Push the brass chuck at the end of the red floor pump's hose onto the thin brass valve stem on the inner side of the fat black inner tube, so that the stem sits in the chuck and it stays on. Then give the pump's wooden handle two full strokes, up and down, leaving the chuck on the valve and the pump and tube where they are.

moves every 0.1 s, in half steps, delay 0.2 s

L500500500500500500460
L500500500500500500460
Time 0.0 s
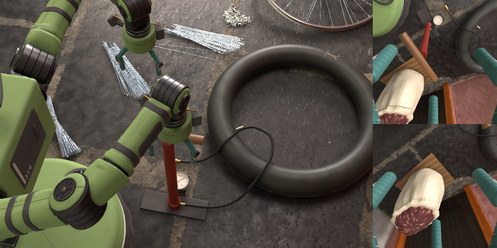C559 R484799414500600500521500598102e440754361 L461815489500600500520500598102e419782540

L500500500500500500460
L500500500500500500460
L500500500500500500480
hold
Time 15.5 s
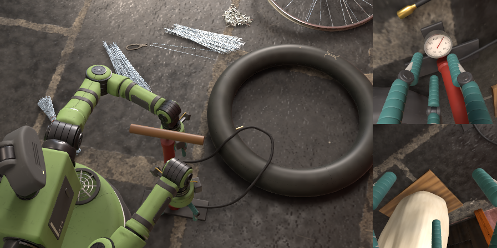C559 R485891414500600500521500598102e440846361 L478960495508598483600492498038e412905538

L497506510501498498500
L498504509
hold
L499502502
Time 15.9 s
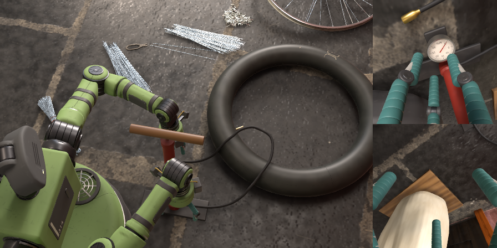C559 R484891414500600500521500598102e440846361 L477961497509598483600490499038e410906538

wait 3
L500502500
L502510494498502496500
L501524486493506490500
L501542476489510482500
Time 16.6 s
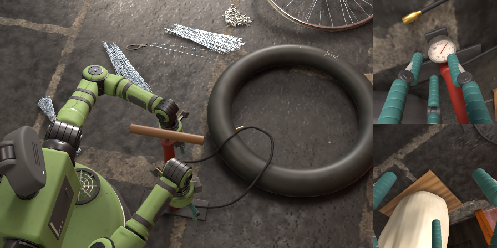C559 R484891414500600500521500598102e440846361 L477961498509598483600490499038e409906538

L501554473486512472500
L498560476487512465500
L491560488489510459500e403568469
L483556502493506457500e387564460
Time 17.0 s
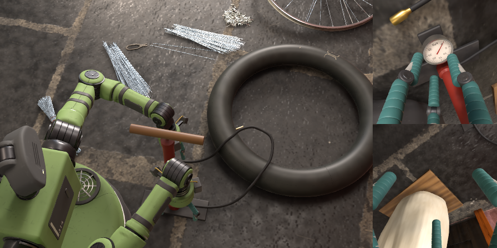C559 R484891414500600500521500598102e440846361 L477968494518596477598480495038e403912537

L474550521501502456500e377550454
L467540537510500457500e376532451
L458530549517498461500e382518450
L456520555521496466500e394506455
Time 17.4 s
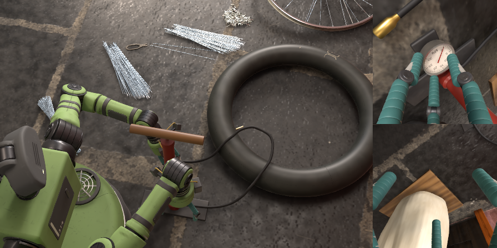C559 R485891414500600500521500598102e440846361 L475978493542586471589454492038e384923530

L460512550521496473500e415498460
L467506540518498483500e440494470
L479502524512498491500e465496481
Le484498491
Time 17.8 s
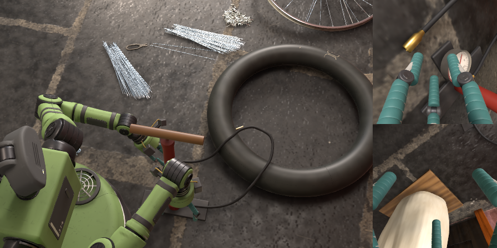C559 R485891414500600500521500598102e440847361 L467983503561577481576437486038e364925522

hold
L500502500500500500500
L500502500
hold
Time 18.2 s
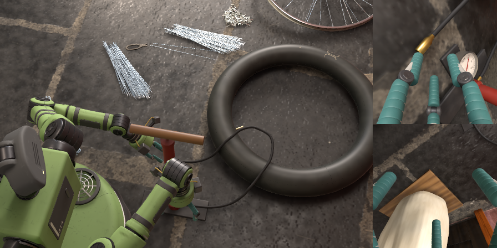C559 R484891414500600500521500598102e440846361 L464983506564575486574434484038e360924519

L506504499500498500492
L522520501500492500500
L539536502500486500500
L549546505500482500500
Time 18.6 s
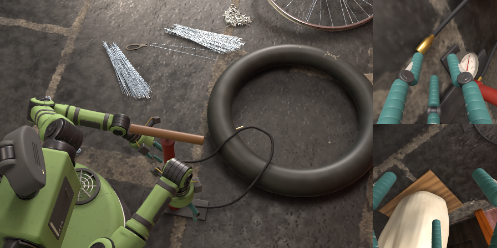C559 R484891414500600500521500598102e440846361 L465983506564575486574434484034e360925519

L549546505500482500500
L540542503500486500500
L529534502500490500500
L516526499
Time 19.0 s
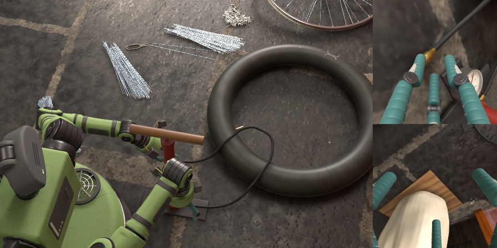C559 R484891414500600500521500598102e440846361 L473991507565575492575434491030e367934514

L507518500
L503512500
L502510501500500500470
hold
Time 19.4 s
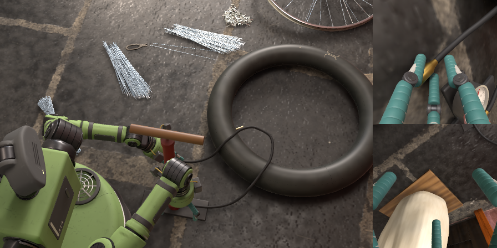C559 R484891414500600500521500598102e440846361 L477996507566575495575434494030e371938511

hold
hold
hold
hold
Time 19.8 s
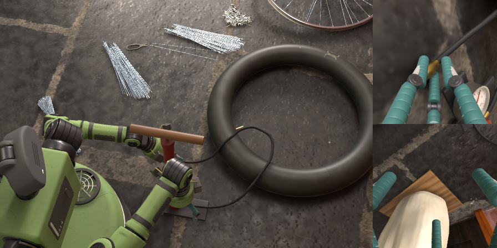C559 R484891414500600500521500598102e441846361 L477996507566575495575434494020e371939511

hold
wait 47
L515468506500496500500e508506499
L530428513501492498500e518504506
L545392519501490496500e528500516
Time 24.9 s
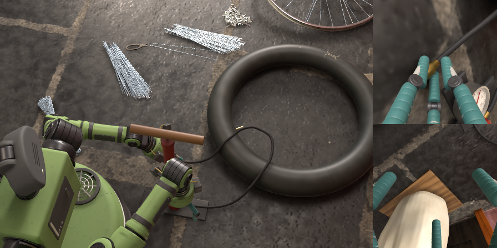C559 R484891414500600500521500598102e440846361 L477996507566575495575434494019e371939511

L545388519501490496500e536496522
L550392523501490496500e547496524
L556398525501488496500
L571410532499486494500
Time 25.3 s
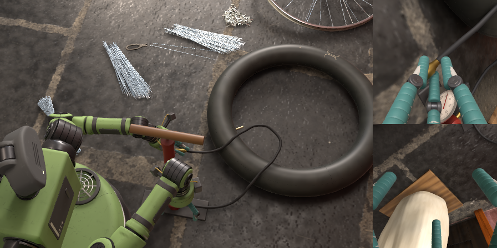C559 R484891414500600500521500598102e440846361 L484978510567574499574433499019e375939513

L587428538500482493500
L603452546500480493500
L611472549502480491500
L616486553502480491500e606498490
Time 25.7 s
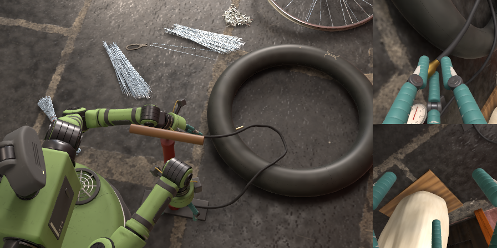C559 R484891414500600500521500598102e440846361 L498963516569572506572431506019e388938518

L617496554502480491500e606498480
L617500554502480491500e608494474
L616504553503480492500
L611516546503484492500
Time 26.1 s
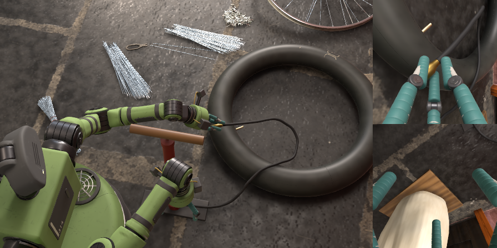C559 R484891414500600500521500598102e440846361 L520960526571569515567427515019e409937517

L604530541502488494500
L591550532
L581556526
L552544514
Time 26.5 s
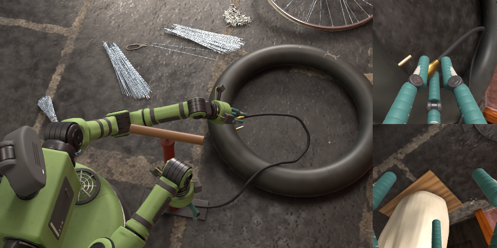C559 R485891414500600500521500598102e440846361 L540963535572566523563425521019e428934511

L524524505
hold
hold
hold
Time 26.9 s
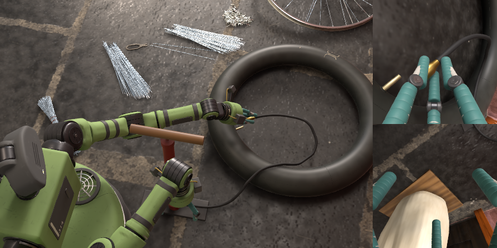C559 R484891414500600500521500598102e440846361 L549970538572565524562424521019e440928506

hold
L500500500
hold
hold
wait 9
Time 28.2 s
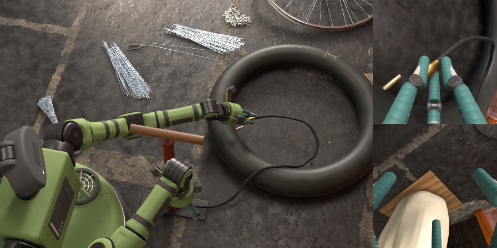C559 R484891414500600500521500598102e440846361 L549970538572565524562424520019e440928506

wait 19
L505518504499498504500
L510536507497498508500
L512546507496498509500
L510542507497498508500
L505534504
L499526502
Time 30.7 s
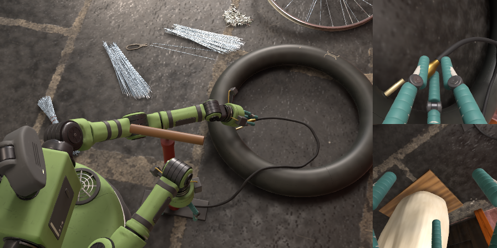C559 R485891414500600500521500598102e440846361 L550976539569568523565427522019e445925504

L496518499
L494512498
L494508498
L494502498
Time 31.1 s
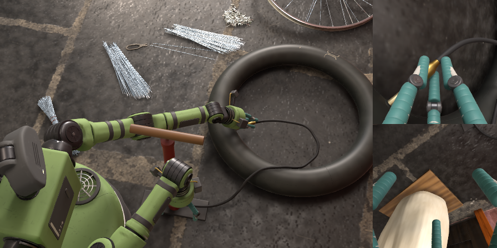C559 R484891414500600500521500598102e440846361 L550981539568570523566429523019e449922502

L494498498
L496496499
L496494499
L496494499501500498500
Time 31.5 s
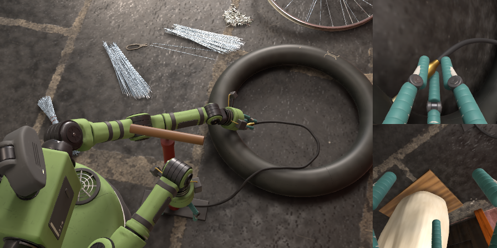C559 R485891414500600500521500598102e440846361 L549982539568570523566429523019e447924502

L493496500502500494500
L494494498503500490500
L494494498502500487500
L492494497504500485500
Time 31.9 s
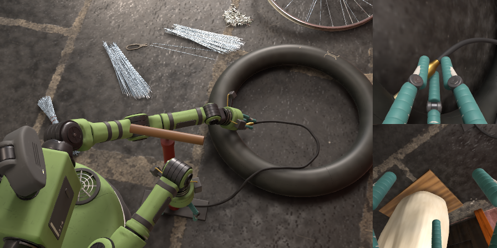C559 R485891414500600500521500598102e440846361 L548981539569569524565427522019e445926503

L492496497505500484500
L492494497506500482500
L492494497506500482500
L493494500505500484500
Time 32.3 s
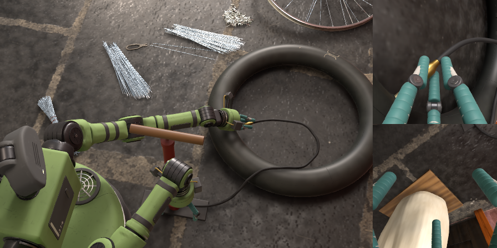C559 R485891414500600500521500598102e440846361 L547980538575561525558421520019e439931504

L494496498504500488500
hold
hold
hold
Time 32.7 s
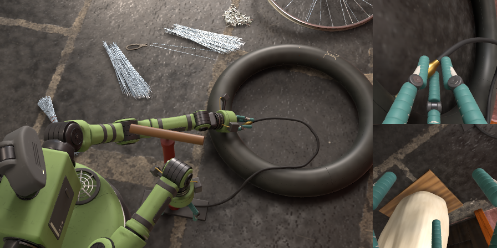C559 R484891414500600500521500598102e440846361 L547979538581553527550415518019e435935504

hold
hold
hold
hold
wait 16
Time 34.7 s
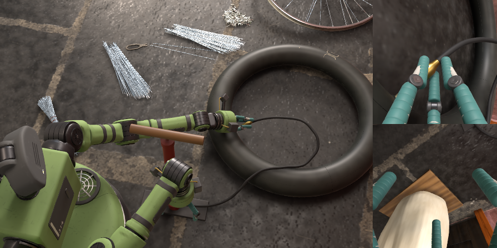C559 R484891414500600500521500598102e440846361 L546979538581552527549414517020e434935504

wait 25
L496512499501500496500
L492522497502500494500
L488534496503500492500
L484544495503500492500
L482550494501500496500
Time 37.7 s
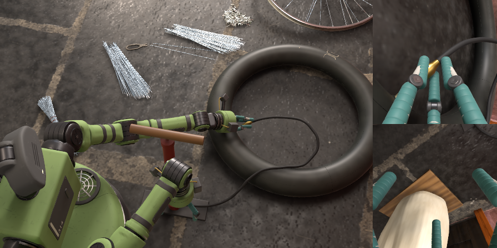C559 R484890414500600501521499598102e440846361 L546978538581551528548414517020e434935503

L482554494500500500500
L479560494498500506500
L478564493497500510500
L475566493496500515500
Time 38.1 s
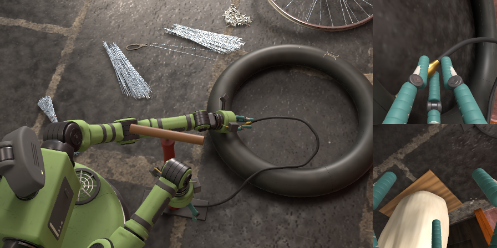C559 R484890414500600501521499598102e440846361 L546979538580553527550415518020e435935504

L472566491497500518500
L470568490495500519500
L469568491495500519500
L472566491494502518500
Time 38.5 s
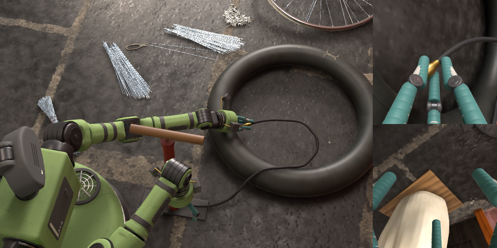C559 R484890414500600501521499598102e440846361 L546981538575561525558421521020e437932504

L470566490494502518500
hold
hold
hold
